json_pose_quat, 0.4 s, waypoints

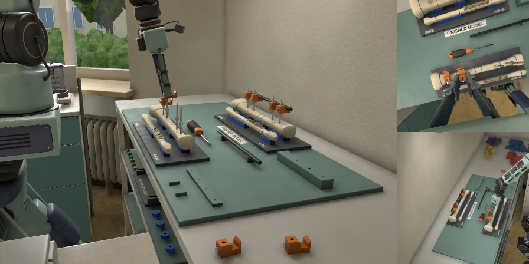R 409 219 159, 20 -2 -98, -4 -100 1, 17. Base. Camera 131 -843 357, 32 90 -29, 94 -34 0
{"arm": {"position": [0.409, 0.219, 0.159], "rotation": [0.006, 0.994, -0.018, 0.103], "gripper": 0.017}, "base": [0.000, 0.000, 0.000]}

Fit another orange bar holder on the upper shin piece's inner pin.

{"arm": {"position": [0.408, 0.220, 0.150], "gripper": 0.009}}
